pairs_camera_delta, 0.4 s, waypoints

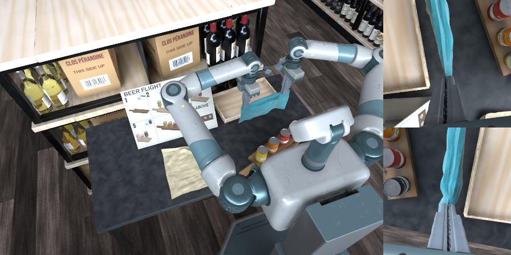R 455 -179 1371, 6 60 80, -38 -73 58, 2. L 257 -108 1335, 8 60 80, 38 72 -58, 2. Base. Camera 1205, -7 -60 -80

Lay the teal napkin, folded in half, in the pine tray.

R: position x=-39 y=-47 z=+140 rotation rx=+0.3 ry=+0.5 rz=+0.2 grip=-2 | L: position x=-39 y=-46 z=+140 rotation rx=-1.6 ry=-2.8 rz=+3.3 grip=+2 | base forward=+0 left=+0 turn_left=+0.0
